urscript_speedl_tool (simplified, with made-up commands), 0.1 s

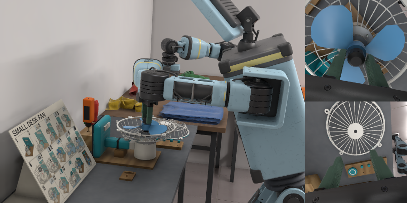R 95 502 2146, 0 100 1, 98 0 -20, 52. L 1 552 1776, 0 100 1, 41 1 -91, 39. Base. Camera 734, 1 26 97, 100 -5 0

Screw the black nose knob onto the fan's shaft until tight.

right: speedl(in_tool([0.000, 0.000, 0.000, 0.00, 0.00, 0.00]), a=5)
right: rq_move(135)
left: speedl(in_tool([0.000, 0.000, 0.000, 0.02, 0.00, -2.22]), a=5)
left: rq_move(165)
set_base([0.000, 0.000, 0.00])
